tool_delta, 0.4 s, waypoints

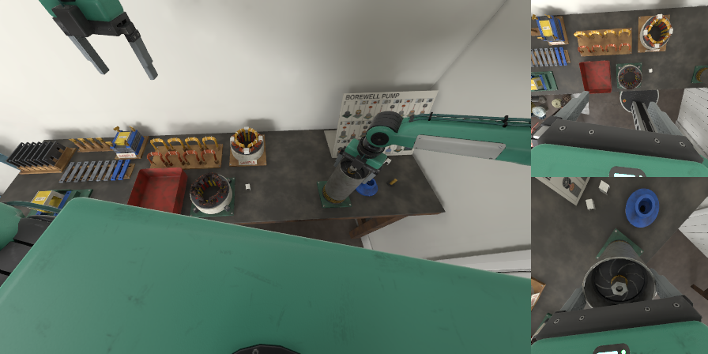R 310 545 340, 0 100 0, 77 0 -64, 102. L -307 217 400, 0 100 0, 98 0 -18, 110. Base. Camera 744, 0 86 50, 100 0 0

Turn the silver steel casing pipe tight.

R500500501499500601492 L500499501
